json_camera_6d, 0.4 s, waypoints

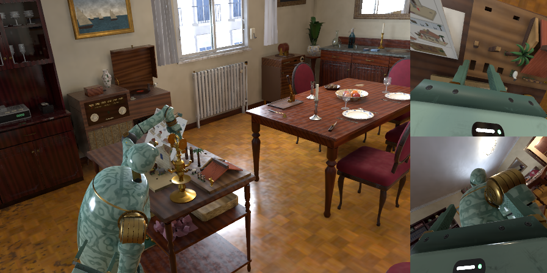R -396 426 1305, 30 -79 53, 89 43 14, 110. L -172 15 2259, 30 80 52, 60 26 -76, 42. Base. Camera 1814, -7 -92 -38
{"right": {"position": [-0.396, 0.426, 1.305], "rotation": [0.339, -0.432, -0.836, 0.892, 0.430, 0.140], "gripper": 0.110}, "left": {"position": [-0.172, 0.015, 2.259], "rotation": [0.741, -0.539, 0.400, 0.599, 0.264, -0.756], "gripper": 0.042}, "base": [0.000, 0.000, 0.000]}

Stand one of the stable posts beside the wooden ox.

{"right": {"position": [-0.396, 0.426, 1.305], "rotation": [0.339, -0.431, -0.836, 0.892, 0.430, 0.140], "gripper": 0.110}, "left": {"position": [-0.151, 0.035, 2.301], "rotation": [0.720, -0.592, 0.361, 0.599, 0.269, -0.754], "gripper": 0.042}, "base": [0.000, 0.000, 0.000]}
